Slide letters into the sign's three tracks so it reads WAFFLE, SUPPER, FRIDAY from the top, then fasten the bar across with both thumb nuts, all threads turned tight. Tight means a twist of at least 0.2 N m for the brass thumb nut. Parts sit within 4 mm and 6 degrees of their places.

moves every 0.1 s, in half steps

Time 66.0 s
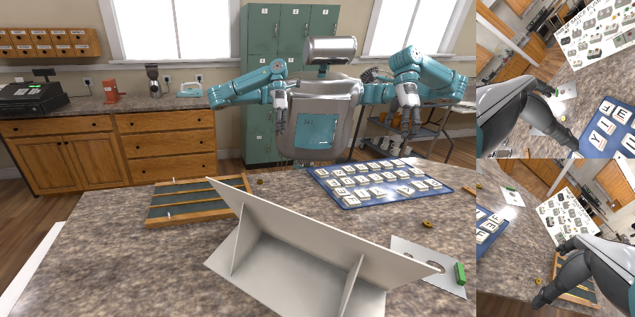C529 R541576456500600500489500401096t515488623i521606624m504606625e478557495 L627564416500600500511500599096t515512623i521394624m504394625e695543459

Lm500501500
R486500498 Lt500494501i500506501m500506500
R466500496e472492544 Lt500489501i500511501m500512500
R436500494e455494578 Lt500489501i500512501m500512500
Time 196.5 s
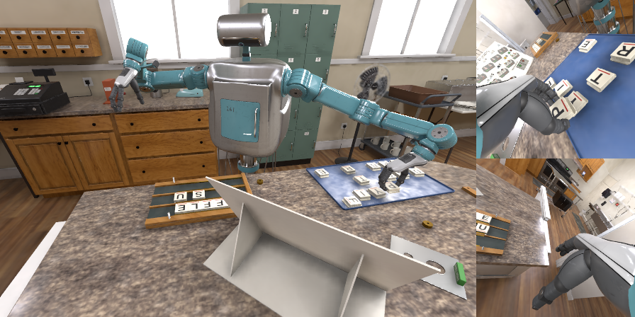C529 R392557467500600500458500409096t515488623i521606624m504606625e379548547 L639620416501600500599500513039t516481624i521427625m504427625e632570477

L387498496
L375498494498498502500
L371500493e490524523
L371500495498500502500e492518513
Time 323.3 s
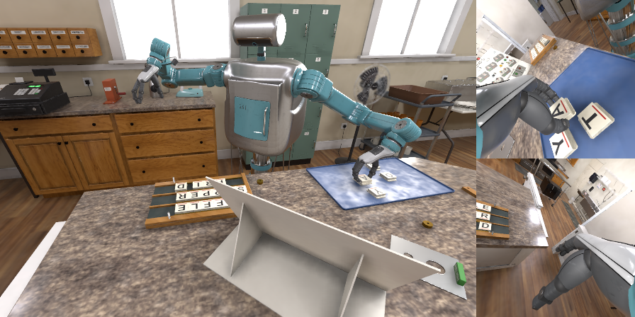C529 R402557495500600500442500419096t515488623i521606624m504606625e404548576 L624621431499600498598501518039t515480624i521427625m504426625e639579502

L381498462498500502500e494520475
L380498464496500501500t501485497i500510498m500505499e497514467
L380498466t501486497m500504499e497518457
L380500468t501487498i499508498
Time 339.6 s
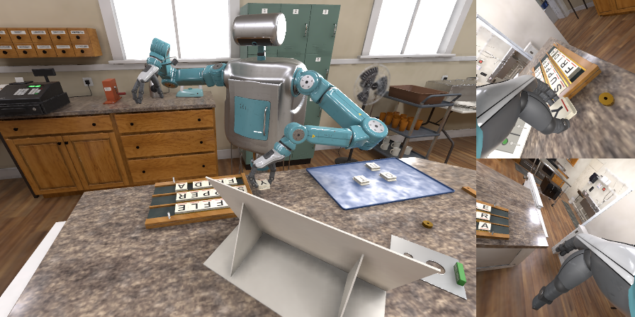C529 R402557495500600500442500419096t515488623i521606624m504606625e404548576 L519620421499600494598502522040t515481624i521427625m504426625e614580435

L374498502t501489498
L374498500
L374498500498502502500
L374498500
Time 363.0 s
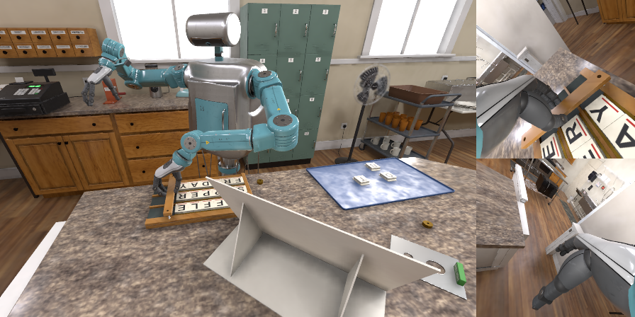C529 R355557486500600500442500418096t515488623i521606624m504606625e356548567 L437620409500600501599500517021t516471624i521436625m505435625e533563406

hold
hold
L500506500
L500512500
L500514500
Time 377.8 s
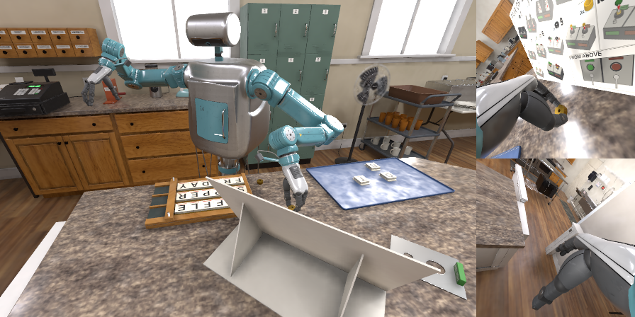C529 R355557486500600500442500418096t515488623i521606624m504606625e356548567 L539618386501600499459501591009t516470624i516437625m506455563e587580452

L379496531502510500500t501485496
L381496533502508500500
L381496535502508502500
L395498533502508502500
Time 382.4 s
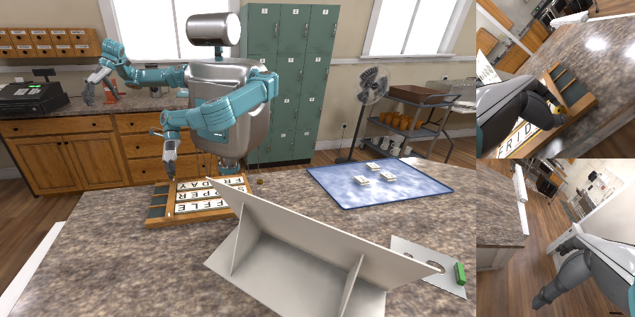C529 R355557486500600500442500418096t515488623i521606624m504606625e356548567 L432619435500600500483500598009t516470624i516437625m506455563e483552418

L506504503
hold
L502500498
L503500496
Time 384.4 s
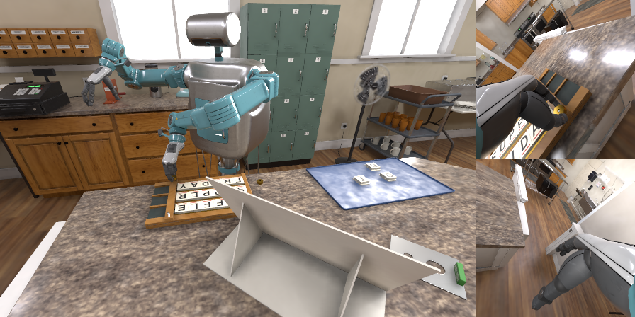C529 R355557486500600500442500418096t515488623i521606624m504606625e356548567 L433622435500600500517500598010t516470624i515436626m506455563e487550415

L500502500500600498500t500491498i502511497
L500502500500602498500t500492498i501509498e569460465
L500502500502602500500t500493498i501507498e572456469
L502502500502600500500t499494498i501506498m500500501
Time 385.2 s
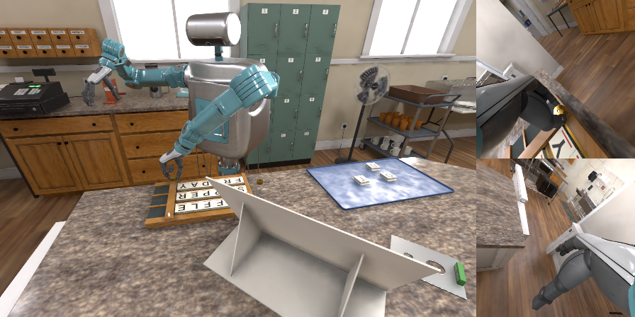C529 R355557486500600500442500418096t515488623i521606624m504606625e357548567 L433622435500600500600500491010t515470624i515436625m506456564e508530406

L500500498500566500500t502484496i503517495m500500499
L498500498500536500500t501485496i502516495
L496500497502520502500t501487497i501513496m500499499
L498500500502518500500t500489497i501511497
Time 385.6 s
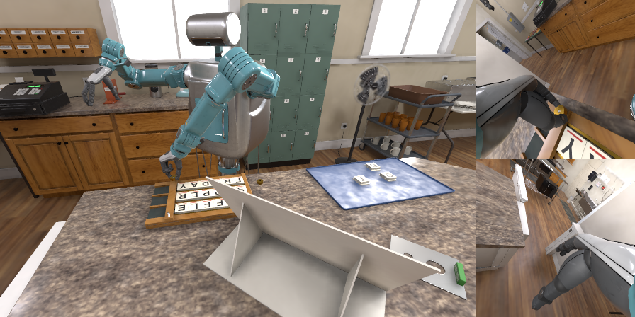C529 R355557487500600500442500418096t515488623i521606624m504606625e357548567 L433622435499600500593501463010t516471624i515437625m506455563e500519411

L498500500500518500500t500491498i501509498e489494506
L498502500498518498500t499492498i501508498
L500502498500518498500t499493498i501506498e501512496
L500502498500518500500t499495499i501504499m500501501
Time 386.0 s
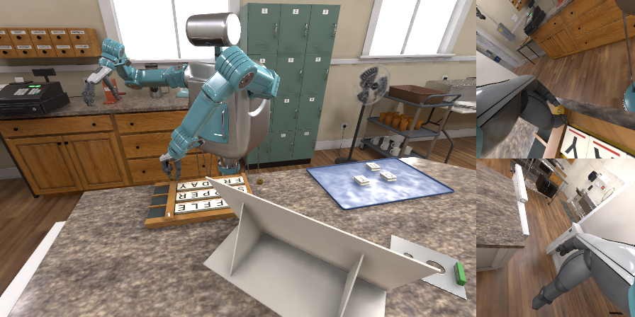C529 R355557487500600500442500418096t515488623i521606624m504606625e356548567 L433622435500600500587500451011t516471624i515436625m506455563e498519412

L500502498500516500500m500501502
L500500498500516500500t499493498i501507498m500501502
L498500500500518500500i501508498m500500501
L498502500500530500500m500499499
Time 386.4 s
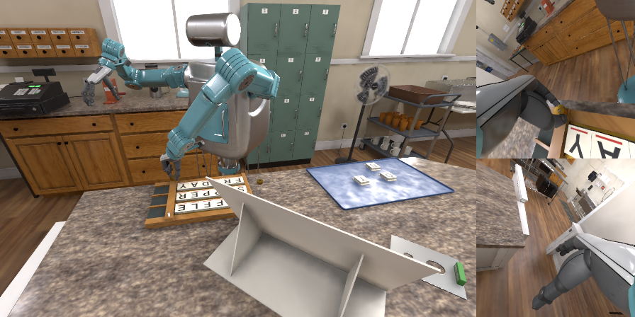C529 R355557487500600500442500418096t515488623i521606624m504606625e356548567 L433622435500600500579500439010t516471624i515436625m506456565e498520412

L498500500500562502500t499491498i501510498
Re500500500 L498500502500590502500t500490497i502511497e485558493
L498500502500600500500e481584491
L498502498500594498500t500493498i501505498e473582502
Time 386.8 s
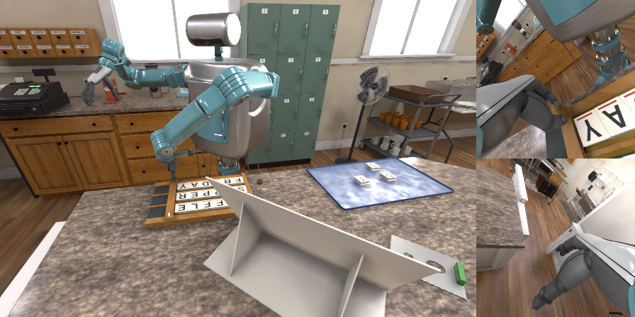C529 R355557486500600500442500418096t515488623i521606624m504606625e356548567 L433622435500600500527500404011t516471624i516437625m506455563e495531411

L498502498500578500500t500498500i499500500e470568509
L498502500500554500500t500501500i499499500e478548511
L498502500500526500500t499502500i499499500
L498504502t499502500i500498500e493512503
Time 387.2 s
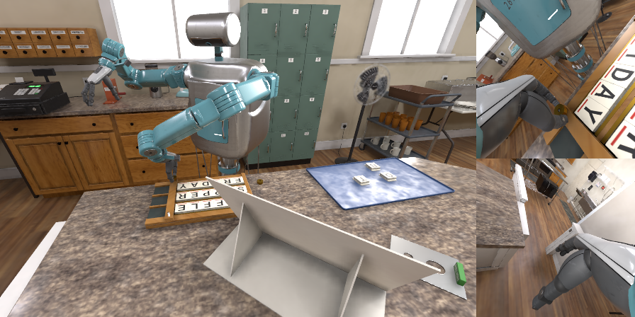C529 R355557486500600500442500418096t515488623i521606624m504606625e356548567 L433622435500600500495500400014t516473624i515434626m506455563e490542412

L500504502t499503500i500498500e498508500
L500504500t499504500i500495500m500501503e504506499
Lt499504500i500496500
Lt499504501m500501507
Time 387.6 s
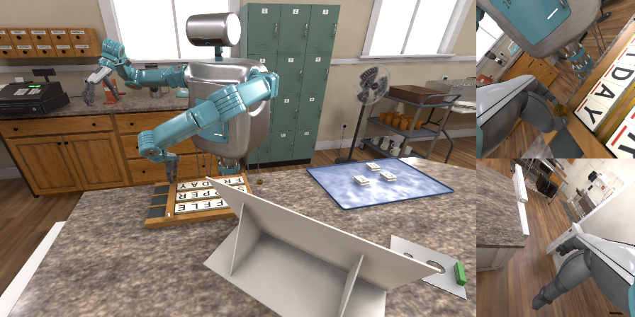C529 R355557487500600500442500418096t515488623i521606624m504606625e356548567 L433622435500600500495500400018t515476624i515430626m506456566e491543412

Lt499504501m500501507
Lt500504501m500500503
Lt500504500m500500502
Lt500504500i500501500m500500502
L500502500500496500500
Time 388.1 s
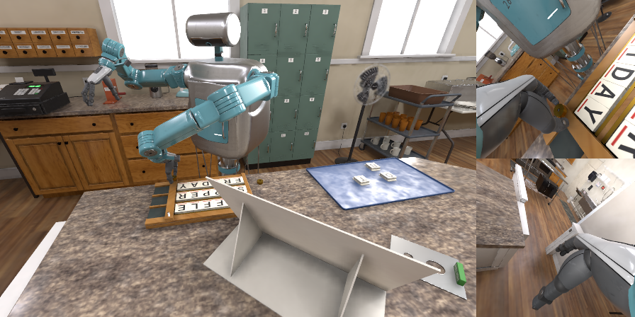C529 R355557487500600500442500418096t515488623i521606624m504606625e356548567 L433622435500600500495500400020t515478624i515429626m506457572e491543412

L500498500500486500500m500500502
L502496500500464500500
L502496500500432500500t500499500
L502498500500406500500t500497500
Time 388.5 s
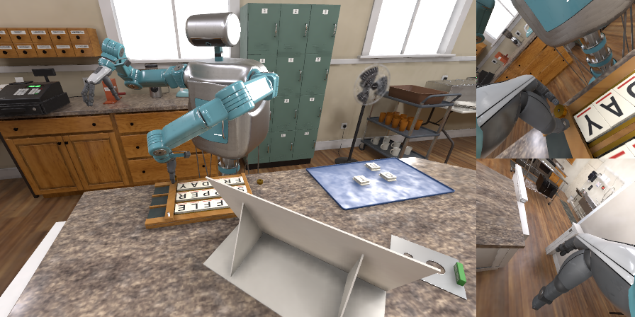C529 R355557486500600500442500418096t515488623i521606624m504606625e356548567 L433622435500600499523499403022t515480625i515430626m507457574e497540409

L500498500500396500500
L500498500502408502500
L500498500502442502500t500499500
L500498500502472500500t500499500
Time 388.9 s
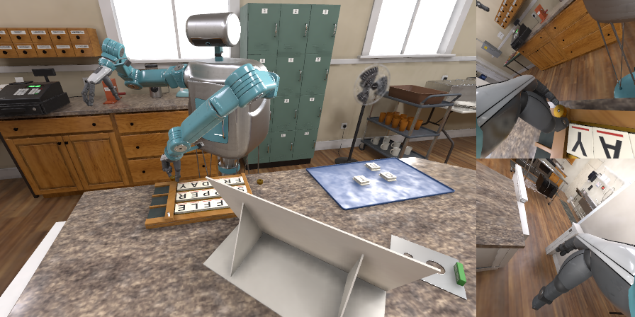C529 R355557487500600500442500418096t515488623i521606624m504606625e356548567 L433622435500600500576500435019t515477625i515430626m507457574e504529407

L500500500500484500500
L500500500500486500500
L500500502500486500500
L500500500500484500500
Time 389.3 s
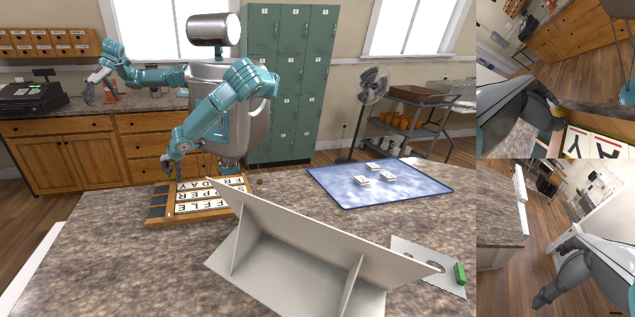C529 R355557486500600500442500418096t515488623i521606624m504606625e356548567 L433622435500600500584500445019t515477625i515430626m507457574e503526408

L500500500500484500500
L500500500500484500500
L500500500500486500500
L500500502500486500500
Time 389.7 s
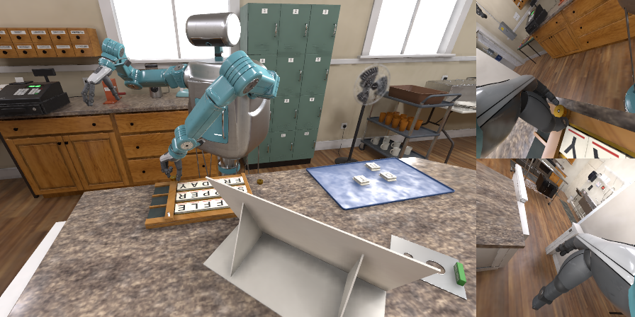C529 R355557486500600500442500418096t515488623i521606624m504606625e356548567 L433622435500600500590500455019t515477625i515430626m507457574e501522410

L498500502500484500500
L498498502500484502500
L500500500500482502500e493486507
L502502498500474500500e500494502
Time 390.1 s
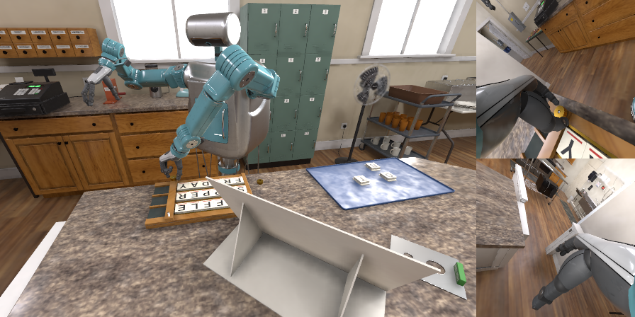C529 R355557486500600500442500418096t515488623i521606624m504606625e356548567 L433622435499600501595501468019t515477625i515430626m507457574e499518412

L503502496498464498500e504498499
L502502498498460498500
L502500500500460498500
L500500502500456500500e503512494
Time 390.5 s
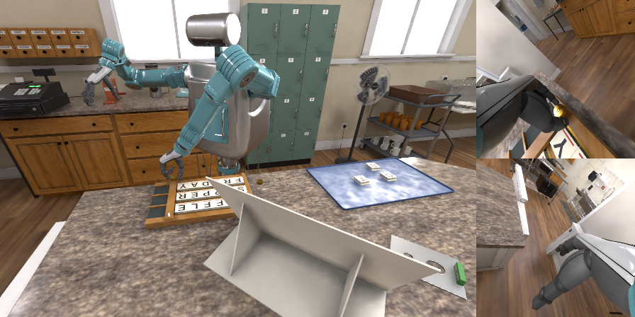C529 R355557486500600500442500418096t515488623i521606624m504606625e356548567 L433622435500600500600500497019t515477625i515430626m507457574e499518412

L496500501500436502500e515542480
L498500500500412502500e521582471
L502500498500398500500e497586483
L502500498500396498500
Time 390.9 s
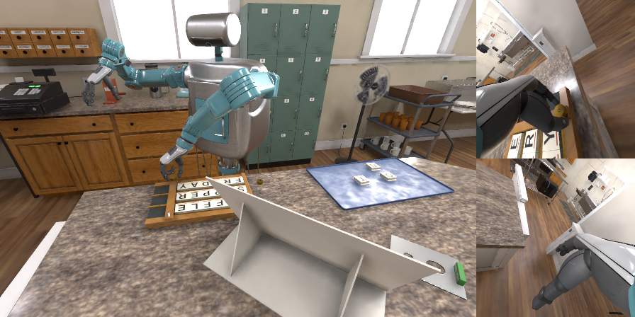C529 R355557486500600500442500418096t515488623i521606624m504606625e356548567 L433622435500600501581500559019t515477625i515430626m507457574e500532408

L500500502498396500500e442560519
L498500500498394500500t500498500i500502500e441568527
L498500498498394500500t500496499i500505499
L498500500498398500500t500498500i500503500
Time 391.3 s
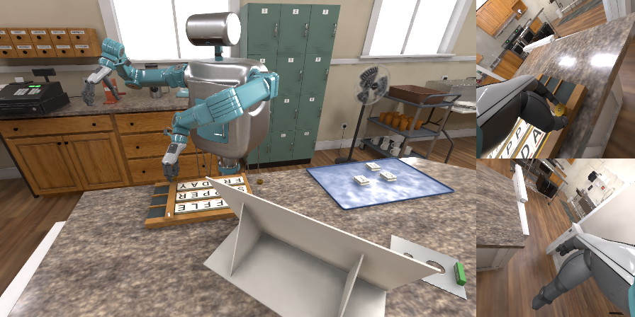C529 R355557486500600500442500418096t515488623i521606624m504606625e356548567 L434622435500600501517499599015t515474624i515433625m507457574e489545413

L498500502498420502500t500496500i500505500
L498500502498450502500e472516520
L498500500498488500500t500498500i500502500
L498500500498522500500t500492498i501510497m500500499
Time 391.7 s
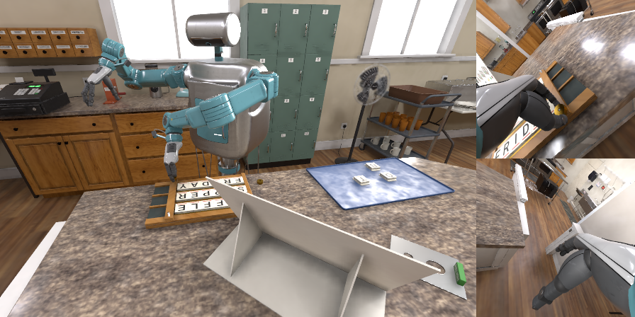C529 R355557486500600500442500418096t515488623i521606624m504606625e356548567 L433622435500600500487500599011t515472624i515434626m507457574e483549418

L498500500500560500500t501487496i502515495m500500497
L498500500500588500500
L500500500500600500500t501487496i503516495m500500497e559454463
L500498500502602500500t501485495i503517494m500500497
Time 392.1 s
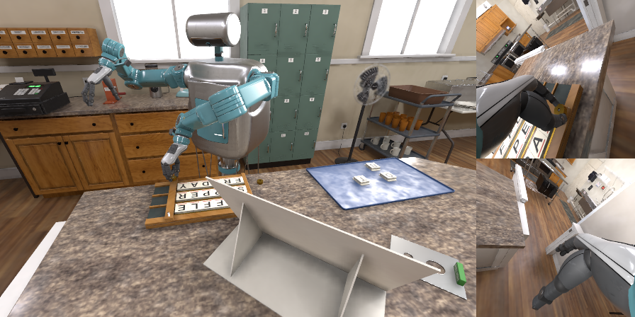C529 R355557486500600500442500418096t515488623i521606624m504606625e356548567 L433622435501600500551500586009t515470624i515436625m507457570e491543412

L500498502502602500500t501484495i503518494m500500497e572460469
L500500502502602500500t502483495i503519494m500500497
L500500502502602500500m500500497e555458485
L500500502502600500500e546460489
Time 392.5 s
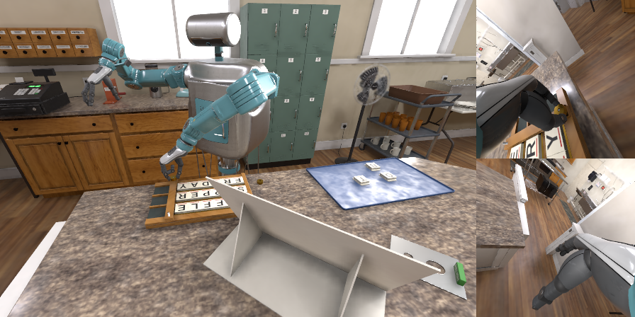C529 R355557486500600500442500418096t515488623i521606624m504606625e356548567 L433622435501600499596500527008t515470624i515436625m507457566e505534406

L499500504502596500500t501486496i502517495m500500497
L499500504502592500500t501487496i502515495
L500500502502572500500t501489497i502513496m500499498
L500498502502542500500t502491498i502512497
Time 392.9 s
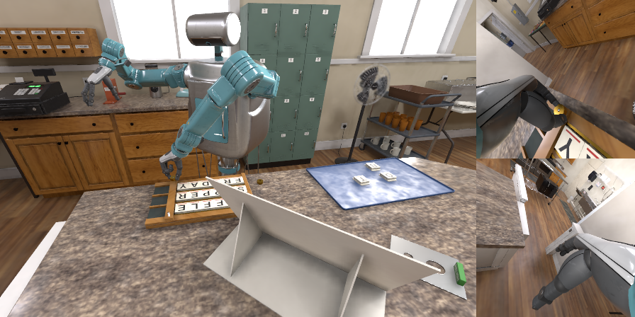C529 R355557487500600500442500418096t515488623i521606624m504606625e357548567 L433622435500600500595500469009t515470624i515436625m507456564e502522410

L498498502502522502500t502491498i502510497m500499499
L498498502502516502500t501491498
L500498502500516500500t501492498i501509498e489496506
L502500502498516498500i501508498
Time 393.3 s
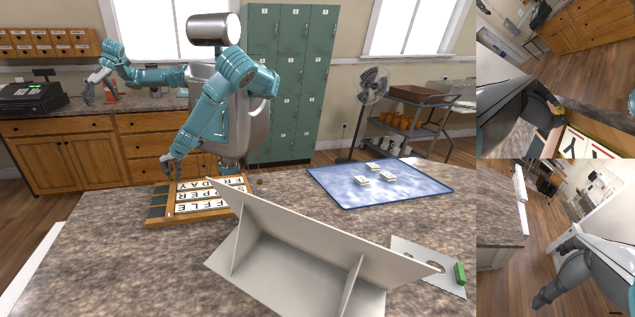C529 R355557486500600500442500418096t515488623i521606624m504606625e356548567 L433622435499600500591501458010t516471624i515437625m507455563e498519412

L502500502500518498500
L502500502500518498500
L502500500500516500500t501493498i501507498e500504498
L502500500500516500500
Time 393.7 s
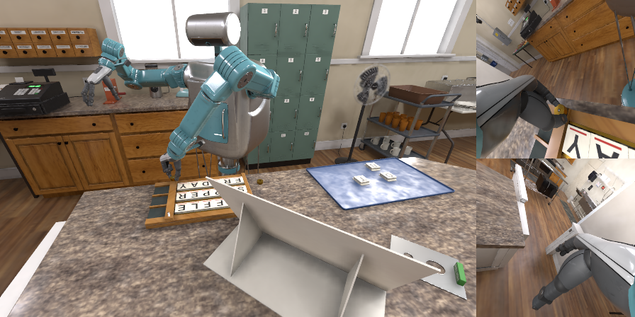C529 R355557486500600500442500418096t515488623i521606624m504606625e356548567 L433622435500600500585500447010t516471624i515436626m507455563e497519413

L502500502500516500500
L500500502500516500500i502509497
L500498502500530500500t501491498i502511497e496514497
L499498504502564500500t501489497i502512496e495536491
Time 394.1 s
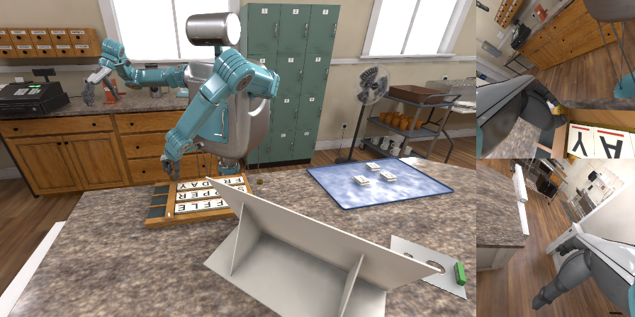C529 R355557486500600500442500418096t515488623i521606624m504606625e356548567 L433622435500600500576500435010t516471624i515436625m507455563e497520412

L499498504502590500500t501486496i502514496e489564490
L500498502500600500500e483578493
L500500502500602500500e471588503
L500500502500602500500t502487496i502512496e457584517
